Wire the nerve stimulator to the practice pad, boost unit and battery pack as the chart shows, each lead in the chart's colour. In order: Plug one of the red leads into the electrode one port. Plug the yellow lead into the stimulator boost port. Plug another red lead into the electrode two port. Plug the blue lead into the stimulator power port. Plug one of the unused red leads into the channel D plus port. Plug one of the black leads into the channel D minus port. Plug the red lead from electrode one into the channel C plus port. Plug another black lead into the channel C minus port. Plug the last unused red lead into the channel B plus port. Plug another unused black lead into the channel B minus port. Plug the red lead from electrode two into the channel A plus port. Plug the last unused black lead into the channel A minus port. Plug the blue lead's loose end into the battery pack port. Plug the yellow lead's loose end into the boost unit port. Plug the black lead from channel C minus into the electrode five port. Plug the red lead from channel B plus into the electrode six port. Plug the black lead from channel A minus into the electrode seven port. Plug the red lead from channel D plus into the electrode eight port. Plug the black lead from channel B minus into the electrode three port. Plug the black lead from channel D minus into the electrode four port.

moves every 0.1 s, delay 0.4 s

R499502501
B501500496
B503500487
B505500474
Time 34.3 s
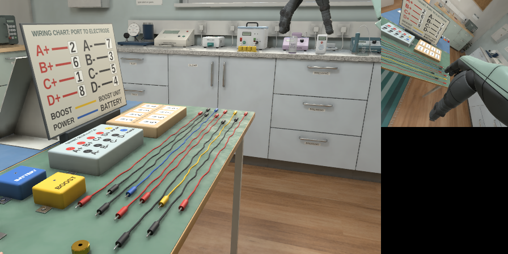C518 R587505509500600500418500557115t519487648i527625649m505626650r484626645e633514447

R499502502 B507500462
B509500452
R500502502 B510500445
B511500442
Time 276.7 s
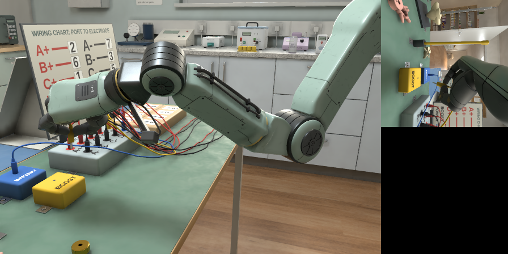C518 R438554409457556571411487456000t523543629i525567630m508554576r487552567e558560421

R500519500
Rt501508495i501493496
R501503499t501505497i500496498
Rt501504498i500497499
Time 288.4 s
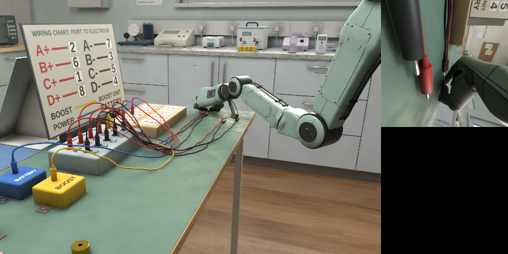C518 R520589593509555583401496514000t522544628i524569630m508552586r487548576e593573474

R501508498m500500496r500501497
hold
Rt503516491m500501497r500501497
hold
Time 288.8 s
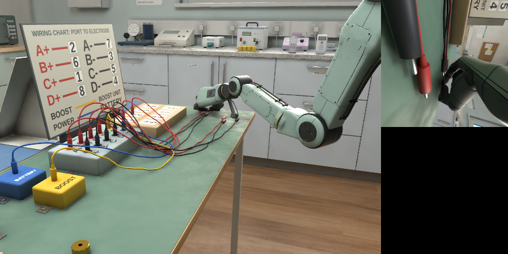C518 R520589593509556583401496514000t522544628i526569630m508552581r487549572e592573474

hold
Rm500501499r500502499
R501504499
R500494497
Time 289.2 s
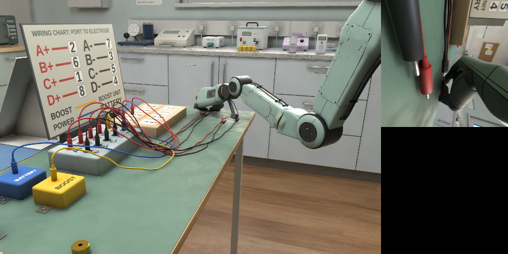C518 R520589592509555583401496514000t522544628i524569630m508553577r487550568e593573474

R499480493
R494462487498500500500
R488453480494501501500t503515492i503486492m500500499
R482451476489501502500t503517491i503484491
R479454474484501503500
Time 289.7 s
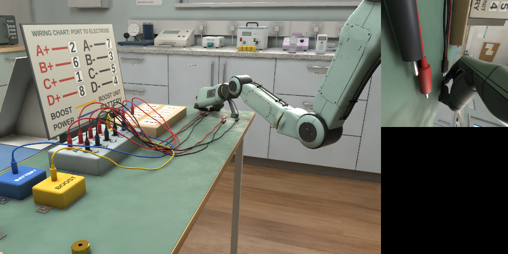C518 R520587592510556582401496514000t522544628i524568631m508554576r487552568e592573474

R475456471479500504500
R472459467476500504500i500484490
R469466464474501505500
R468476463471501505500
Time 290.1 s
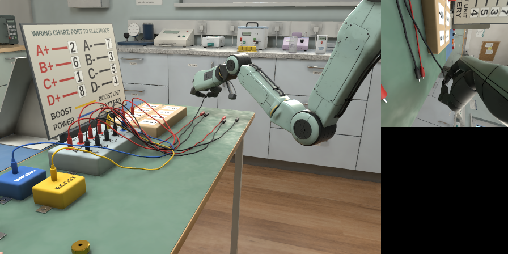C518 R513565581508568573401496515000t522544628i528568631m508554575r487552568e585570480

R466486461470500505500
R465493460470501505500
R464498458470501506500
R463501457470500506500
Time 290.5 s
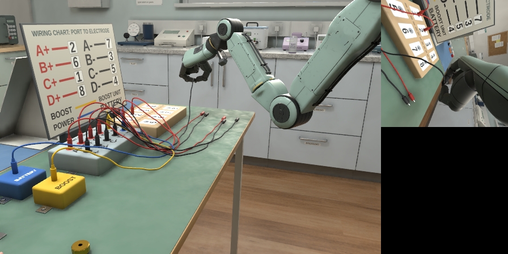C518 R500552564503590543402495518000t522544629i526568631m508554575r487552568e571559492

R463506457470500506500
R463512457470501506500
R465519459471501506500t504517490
R468526462472500506500
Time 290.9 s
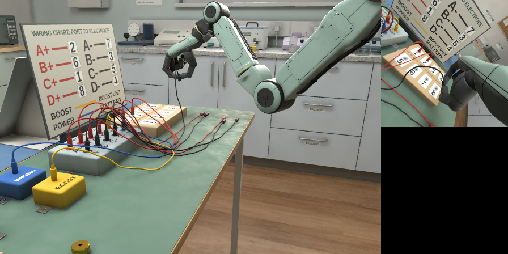C518 R487550547497600506402496520000t522544629i526568631m508554575r487552568e563552497

R474534469479500505500
R481541477487501504500
R490539486
R496532494498501501500
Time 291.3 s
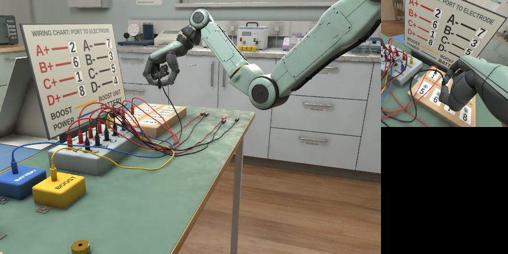C518 R471556527491593463402499522000t522544629i526568631m508554575r487552568e560552495

R499519499t502518490i502482489
Rt502516491i502484490
hold
Rt502512494i502488493r500500499
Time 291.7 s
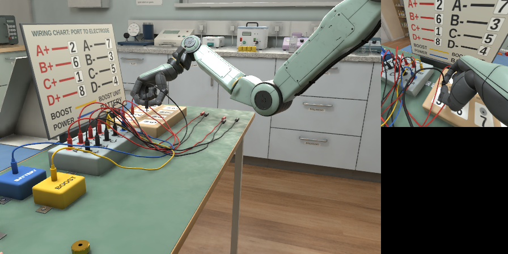C518 R464571518488585449403499522000t522544629i526568631m508554575r487552568e563556490

R500501499t502508496i502491496
hold
hold
R501503500499500501500
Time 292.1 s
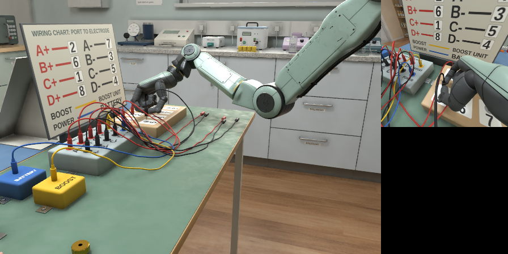C518 R464574518487585448403499523000t522544629i524568631m508554575r487552567e563556490

R501505500497500501500
R501506500
R500505499
R500505499
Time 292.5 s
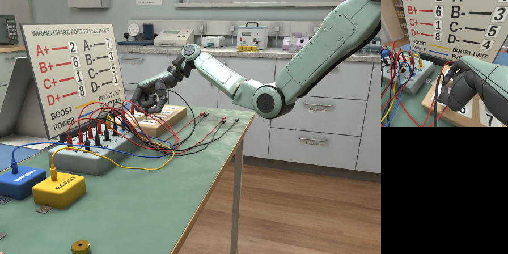C518 R464575518486584448403499523000t522543629i525568631m508554575r487552567e564557490

R500505499
hold
Rt501510495i501490495r500500501
Rt502512494i502489493
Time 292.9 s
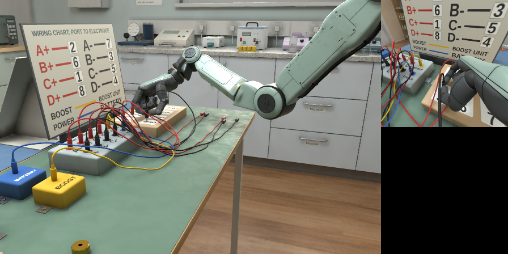C518 R465577518486583446403499523000t522543629i525568631m508554575r487552567e564557490

Rt502513493i502487492
Rt502515492i503485491
Rt502517491i503484491
Rt503518490i504483490
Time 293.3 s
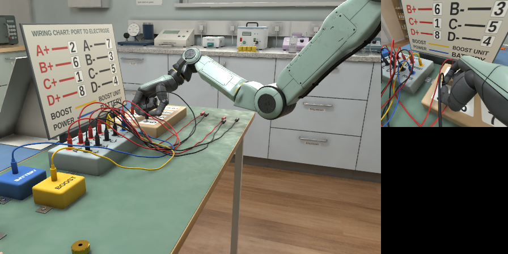C518 R465577518486583446403499523000t522543629i524568631m508554575r487552567e564557490

Ri503482489
hold
Rt503519490
hold
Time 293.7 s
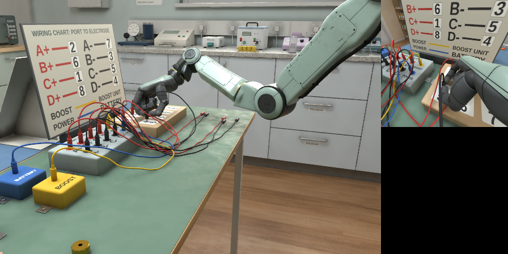C518 R465577518486583446403499523000t522543629i526568631m508554575r487552568e564557490

hold
R500503499501500500500
R500505499
R500505499501500500500
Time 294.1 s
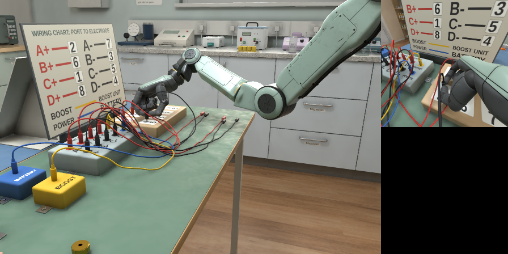C518 R465577518486583446403499523000t522543629i525568631m508554575r487552568e564557490

R500505499
hold
R499505499501500499500
hold
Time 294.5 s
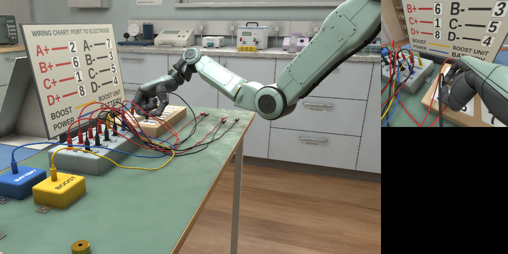C518 R465577518486584447403498523000t522543629i525568631m508554575r487552568e564557490

R500504499
R500507499502500500500
R500509499503500499500
R500512498504500498500
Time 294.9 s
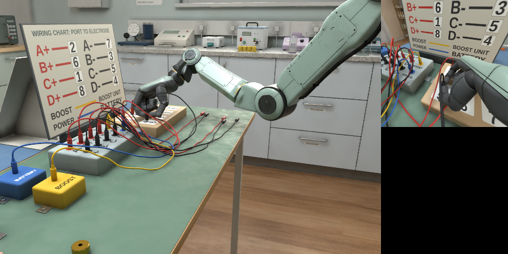C518 R465578518486584448403499523000t522544629i525568631m508554575r487552568e564557489

R500514498504500498500
R501515497503500499500
R501514496502500499500
R501513496
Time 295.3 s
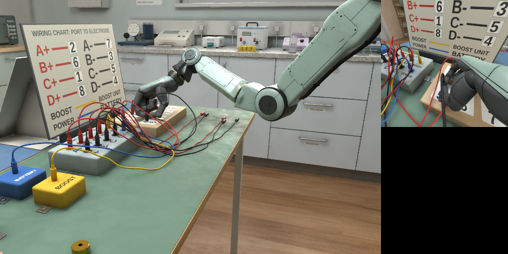C518 R465579518487586450403498523000t522544629i525568631m508554575r487552568e564558488

hold
hold
R500504498t502517491i503483490m500500501
R500500500t502511494i502489494m500499505r500498503
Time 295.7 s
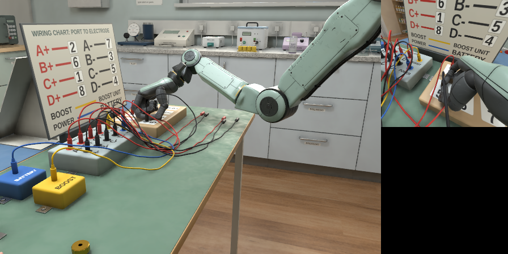C518 R465581518487588454403498523000t522544629i525568631m508554575r487552568e565559487

R500498501501499499500t501501498i500500498m500499507r500496508
R501497503t500496500i499506500m500498510r500498507
R502494507t500495500i499507500m500499509r500499507
R503492511i499506500m500500507r500500505
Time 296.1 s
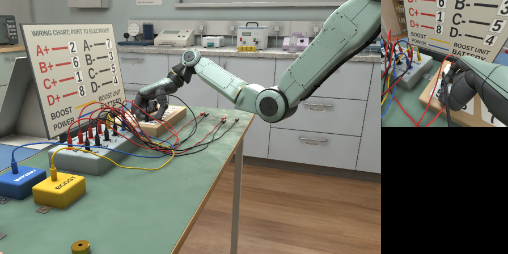C518 R465581518488588454403499523000t522544629i525568631m508553578r487550570e565558488

R504487514i500501500m500500503
R508481517501500500500m500501502r500500502
R517473523507500498500i500499500
R528470528513500496500
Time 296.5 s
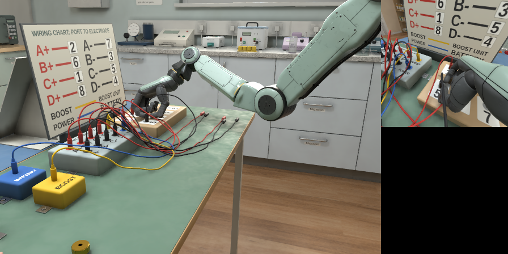C518 R466578522488588455403499522005t522539629i524575631m508552589r487548579e564557490

R535471529519500495500
R538474530523500494500m500500499
R539483529526500492500
R540493529528500492500
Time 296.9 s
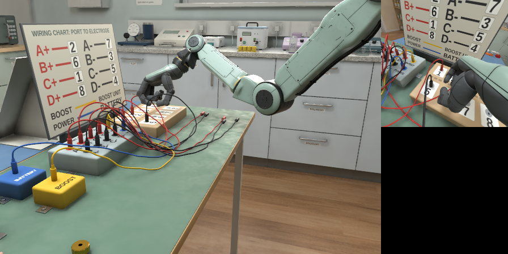C518 R475566534491594467403498523006t522539629i524574631m508553590r487548580e564554495

R540505529529500492500
R541516530529500491500
R540527530527500492500
R538535529524500493500
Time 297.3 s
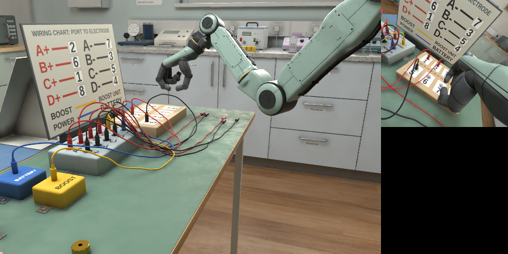C518 R492560549499600507403498523006t522539629i524574631m508553589r487548580e568557494

R534540525520500494500
R527540520515500495500
R516535512
R506528504503500499500
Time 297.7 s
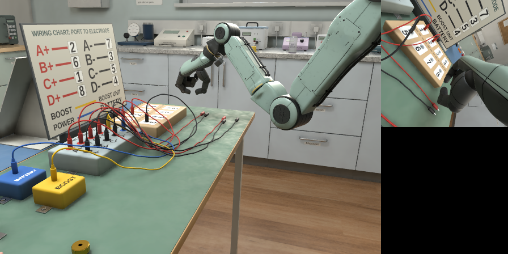C518 R508569562508591540403499522006t522539629i524574631m508553589r487548580e579566484

R501517500
hold
hold
hold
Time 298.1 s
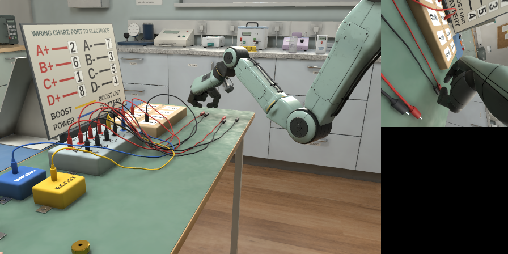C518 R515583569512585551403500522005t522539629i524574631m508553589r487548580e587571477

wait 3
R500507499500502500500i500499500
R500513499500504500500t500503499i500497499m500500499r500500499
R500514499t500501500i500499500m500499500r499500500
R500511499t500502499i500498499r500500499
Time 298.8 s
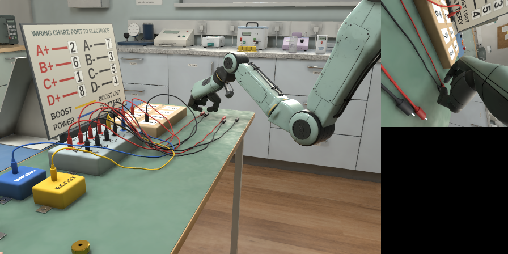C518 R515585568512585552403500522005t522539629i524574631m508553589r487548580e588572476

R500509499t501505498i501495498m500500497r500500497
R500506500t500499500i500499500m500501500r501500500
Rt500499501i500502501m500500501
R501503499r500500502
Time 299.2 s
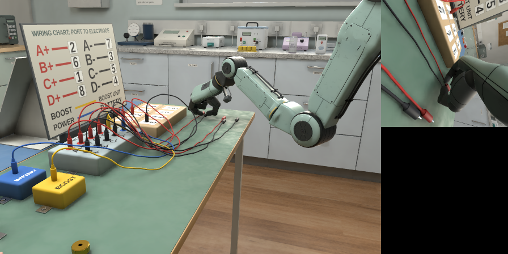C518 R516589568514585551403500526003t522540628i524572630m508552589r486548579e589573474

Ri499504502m500500501
hold
Rt500501501i500501502
R500503500t500505501i500497502
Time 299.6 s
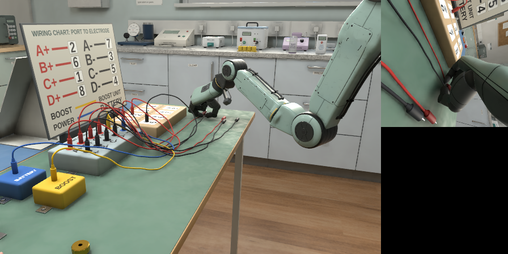C518 R516590568513585551403500526001t523541628i525571629m508552589r487548579e589573474

hold
R500503500t500505500i500496501
Rt500504499i501495500
Rt500504500i501495500
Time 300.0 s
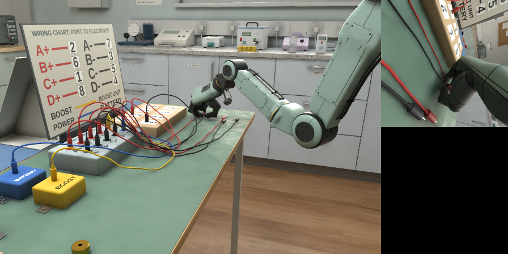C518 R515590568513585551403499526000t522544629i524570630m508552589r487548580e589573473

Rt500499500i500499500
Rt501504497i501495497m500500499r500500499
R501503500t501509495i501491495m500499496r500500496
Rt501513493i502488494
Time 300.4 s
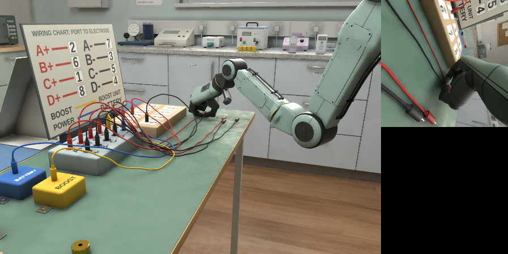C518 R515590568513585551403499526000t522547629i525567631m508552589r487548580e589573474

R501502499t502513493m500500496r500500496
R503499495t501508496i501493497m500500496r500500497
R504497489t501505497i501495498m500500496r500500497
R501498482t500503498i500497499m500500497r500501497
